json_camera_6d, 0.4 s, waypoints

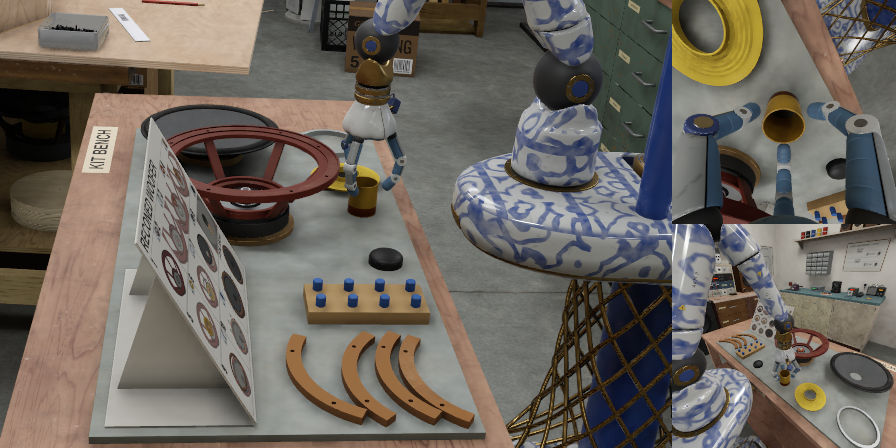R 50 -75 1844, -7 90 43, 52 40 -76, 61, tips 0 -39 146, 33 19 146, -33 19 146. Base. Camera 796, 7 -90 -43
{"arm": {"position": [0.050, -0.075, 1.844], "rotation": [0.854, -0.169, 0.493, 0.516, 0.402, -0.756], "gripper": 0.061, "thumb": [0.000, -0.039, 0.146], "index": [0.033, 0.019, 0.146], "middle": [-0.033, 0.019, 0.146]}, "base": [0.000, 0.000, 0.000]}

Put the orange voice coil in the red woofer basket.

{"arm": {"position": [0.049, -0.072, 1.846], "rotation": [0.854, -0.168, 0.493, 0.516, 0.403, -0.756], "gripper": 0.059, "thumb": [0.000, -0.037, 0.146], "index": [0.031, 0.018, 0.146], "middle": [-0.031, 0.018, 0.146]}, "base": [0.000, 0.000, 0.000]}
